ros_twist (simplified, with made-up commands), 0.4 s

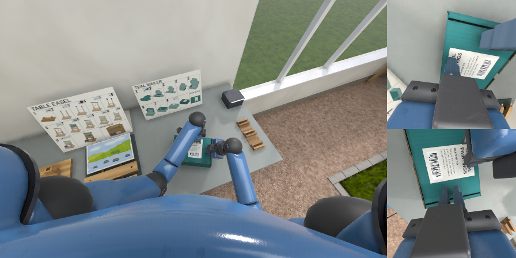R 409 -54 92, 25 40 -88, 96 -4 26, 14. L 473 12 88, 6 0 -100, -100 4 -6, 0. Base. Camera 95 5 854, 50 3 -86, 7 -100 0

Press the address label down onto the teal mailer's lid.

right_twist: {linear: {x: -0.001, y: 0.003, z: -0.011}, angular: {x: 0.00, y: 0.00, z: 0.00}}
right_gripper: {position: 0.014}
left_twist: {linear: {x: -0.054, y: 0.003, z: 0.002}, angular: {x: 0.00, y: 0.00, z: 0.00}}
left_gripper: {position: 0.000}
cmd_vel: {linear: {x: 0.000, y: 0.000}, angular: {z: 0.000}}
